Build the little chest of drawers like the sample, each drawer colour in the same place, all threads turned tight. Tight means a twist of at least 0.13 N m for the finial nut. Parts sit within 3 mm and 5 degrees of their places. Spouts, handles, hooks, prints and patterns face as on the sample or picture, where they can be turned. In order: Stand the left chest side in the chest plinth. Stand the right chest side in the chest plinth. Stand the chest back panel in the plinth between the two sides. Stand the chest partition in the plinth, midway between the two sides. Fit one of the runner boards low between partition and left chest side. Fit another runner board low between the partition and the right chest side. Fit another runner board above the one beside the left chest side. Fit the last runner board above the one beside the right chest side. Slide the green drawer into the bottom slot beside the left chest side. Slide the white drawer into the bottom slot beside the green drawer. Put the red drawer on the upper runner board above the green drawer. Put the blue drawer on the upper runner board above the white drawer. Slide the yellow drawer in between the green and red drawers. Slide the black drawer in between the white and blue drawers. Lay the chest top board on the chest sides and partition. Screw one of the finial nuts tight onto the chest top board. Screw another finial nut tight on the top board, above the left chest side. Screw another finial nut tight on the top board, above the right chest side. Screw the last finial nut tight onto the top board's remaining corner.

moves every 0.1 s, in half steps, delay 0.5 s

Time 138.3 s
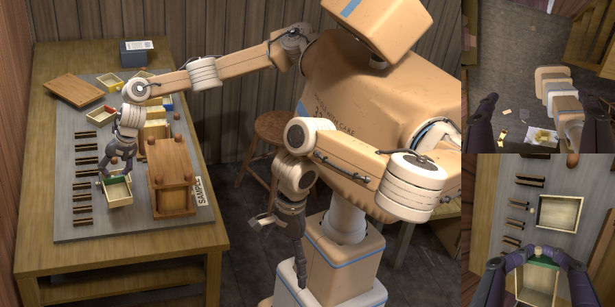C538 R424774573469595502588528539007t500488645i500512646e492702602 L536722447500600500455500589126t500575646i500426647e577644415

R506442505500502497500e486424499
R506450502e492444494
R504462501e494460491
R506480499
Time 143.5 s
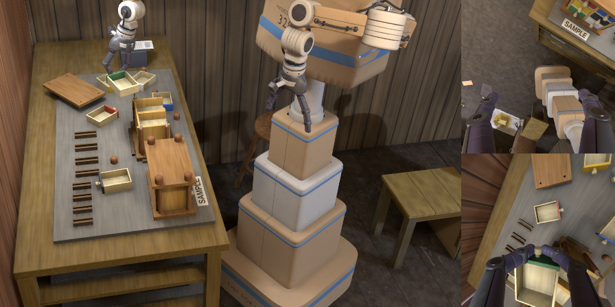C538 R416744669470595493574528561007t500488645i500512646e460674720 L551722579500600500432500574126t500575646i500426647e600643560

R618520475498530493500e517466423
R613524474496536492500e523468418
R602528476496542492500e531478411
R598534478496550492500e538484408
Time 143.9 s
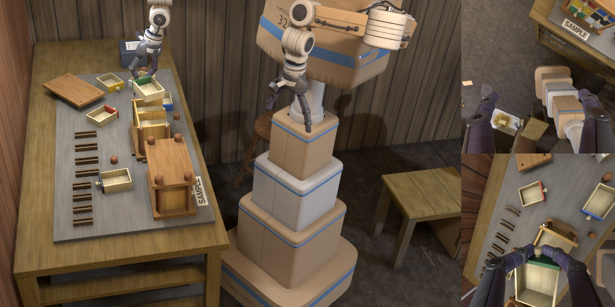C538 R440745664470595494578528555007t500488645i500512646e460668719 L552722579500600500432500574126t500575646i500426647e600643560

R586542481496560492500e541496414
R573548485495568494500e535520429
R559550487495572494500e529544444
R550556490496578495500
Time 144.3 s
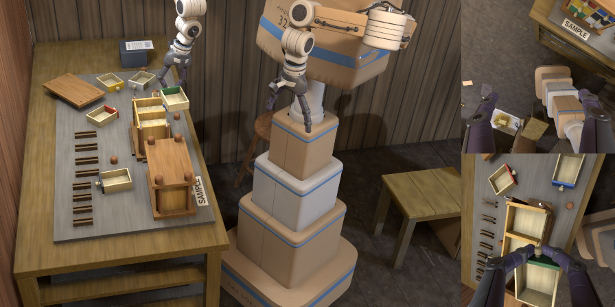C538 R464751658473596498590526535007t500488645i500512646e464661705 L552722579500600500432500574126t500575646i500426647e600644560

R540556492498578499500
R538556493500580500500
R536556492500580503500e532548464
R535556493501578506500e535544466
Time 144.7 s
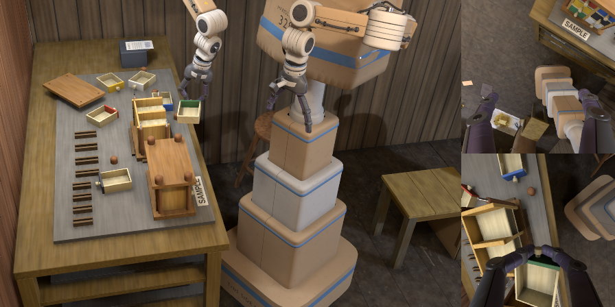C538 R482761654479597507597522490007t500488645i500512646e472660686 L552722579500600500432500574126t500575646i500426647e600644560

R528550493502570507500e531548478
R519542494502562507500e527548483
R505532496502546504500t500520490i500468481e521536485
R491520498502530504500
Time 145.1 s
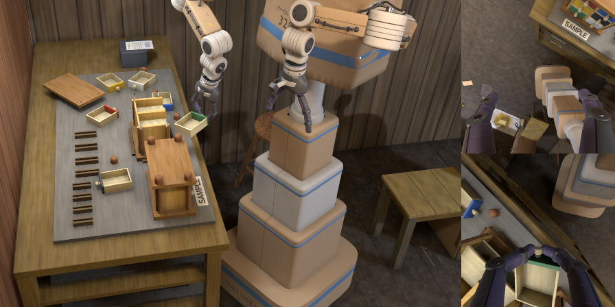C538 R491774652487598518574521437007t500488645i500512646e477673678 L552722579500600500432500574126t500575646i500426647e600644560

R480516497500518503500
R474516495499508502500
R481510499
hold
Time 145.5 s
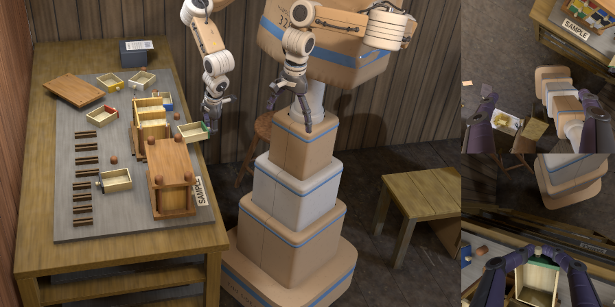C538 R496785650493596525534526410007t500488645i500512646e484683672 L552722579500600500432500574126t500575646i500426647e600643560

R500498503499500502500
hold
R500496503
R494498501
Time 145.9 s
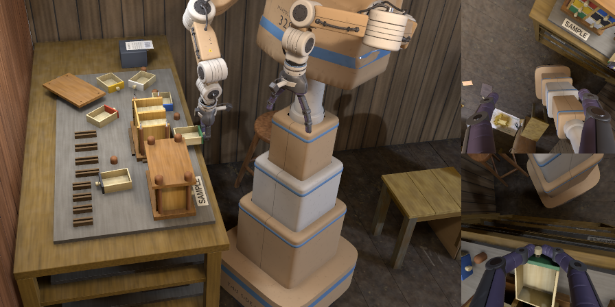C538 R491789649495596527522527406007t500488645i500511646e486688671 L552722579500600500432500574126t500575646i500426647e600644560

R488500499
R487500501
R487498501
R487496501
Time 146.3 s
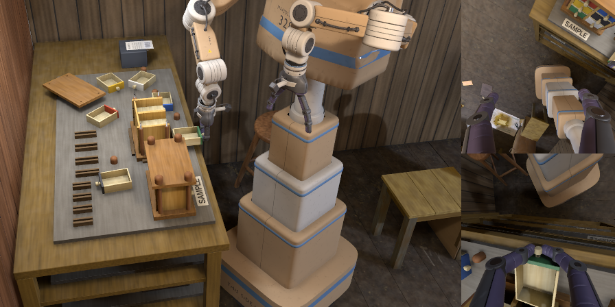C538 R491789649495596526522527406007t500488645i500511646e486688671 L552722579500600500432500574126t500575646i500426647e600644560

R488496499
R490496500
R488498499
R480498497
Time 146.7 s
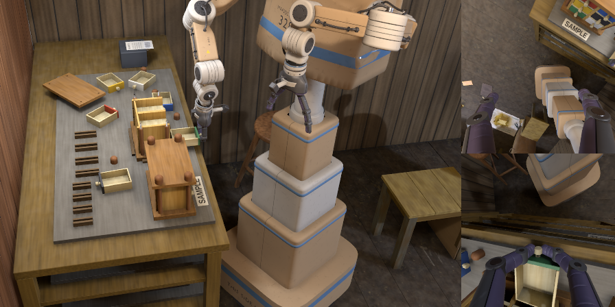C538 R489790648495596527522527406007t500488645i500511646e486688671 L552722579500600500432500574126t500575646i500426647e600644560

R472498497
R471496496
R475496497
R486496499
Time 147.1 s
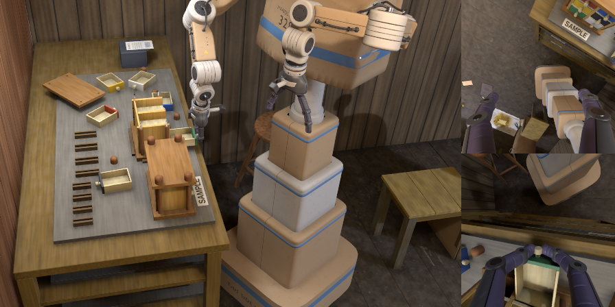C538 R486790648495596526522527406007t500488645i500511646e486688671 L552722579500600500432500574126t500575646i500426647e600644560

hold
hold
hold
hold
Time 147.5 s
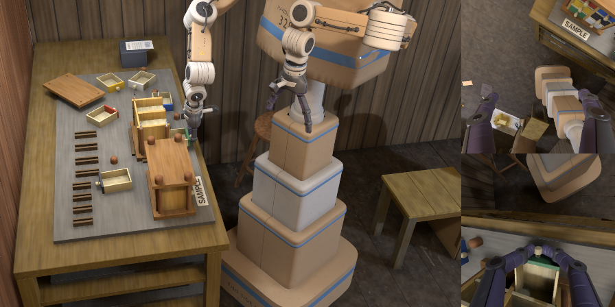C538 R480790646495596526522527406007t500488645i500511646e487688670 L552722579500600500432500574126t500575646i500426647e600644560

R501498506
R500498507
R500498507
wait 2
R490496503498500506500t500517492i500471484
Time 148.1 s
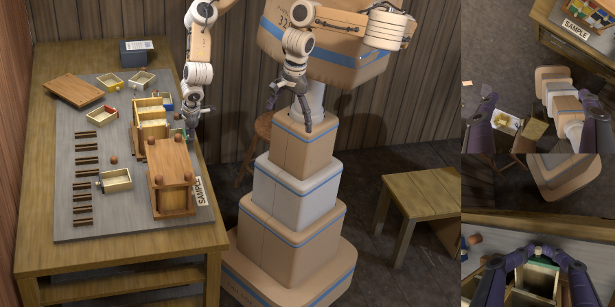C538 R479790646495596526522527406007t500488645i500511646e488689670 L552722579500600500432500574126t500575646i500426647e600644560

R478496499497500510500t500513495i500477489
R470496497498500513500t500510496i500482491
R468498496497500515500t500508497i500485493
R466498495495500516500t500507498i500488495
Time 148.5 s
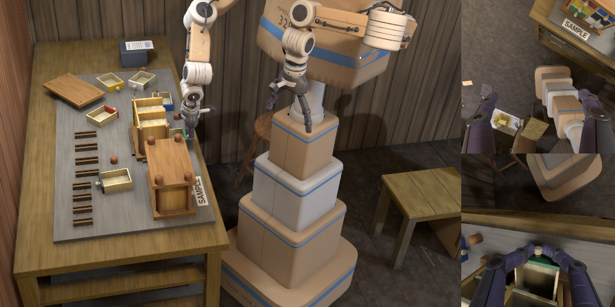C538 R478790646495596526522527406007t500488645i500511646e487689670 L552722579500600500432500574126t500575646i500426647e600644560

R465496497497500515500t500505498i500490496
R472496497497500510500t500505498i500491496
R478498499498500506500t500505498i500492497
R483498500t500504498i500492497
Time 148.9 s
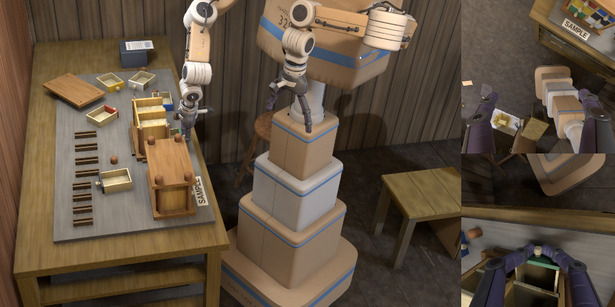C538 R474790646489596525521527406008t500487645i500511646e487689670 L552722579500600500432500574126t500575646i500426647e600644560

R486496502i500493498
Rt500503499
hold
hold
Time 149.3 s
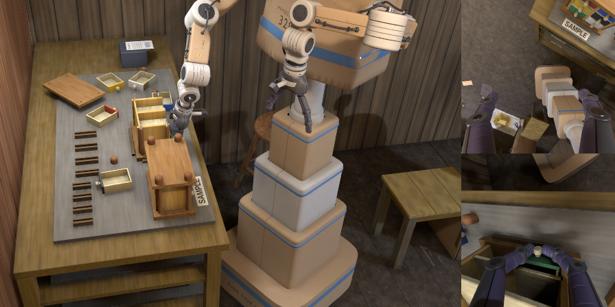C538 R466790644479595523518527405009t500487646i500512646e488689669 L552722579500600500432500574126t500575646i500426647e600644560

Rt500502500i500496499
R501498506t500500499i500499500
Rt500498500i500502500
Rt500496500i500504500
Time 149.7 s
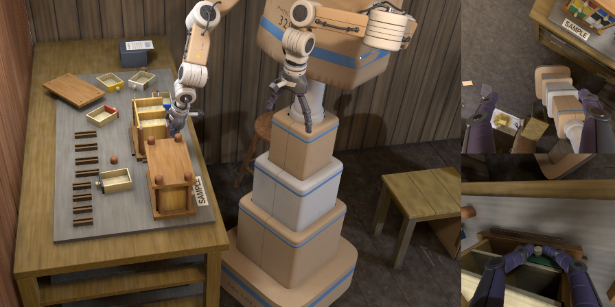C538 R463790643479595523518527405009t500487645i500512646e489690669 L552722579500600500432500574126t500575646i500426647e600644560

Rt500494500i500507500
Rt500495500i500507500
Ri500507500
Ri500507501
R511494506i500507501
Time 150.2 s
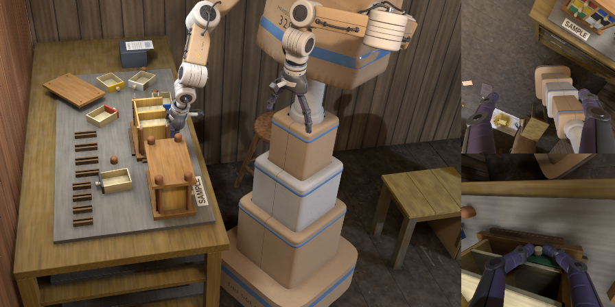C538 R463790643478595523518527405011t500486645i500513647e489690669 L552722579500600500432500574126t500575646i500426647e600644560

R527488507
R538484508i500503501
R540482507i500498500
R526482519i500497500
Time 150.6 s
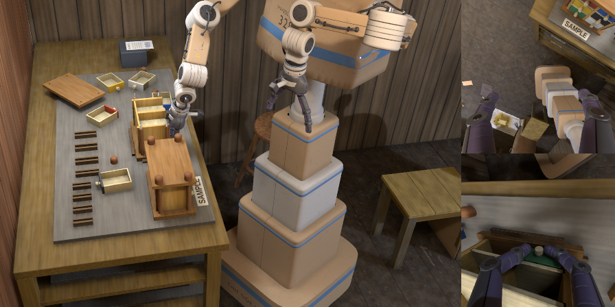C538 R463790643478595523518527405021t500480646i500517645e489690669 L552722579500600500432500574126t500575646i500426647e600644560

R505484534i500497500
R481484556i500498500
R459482579
R453482597
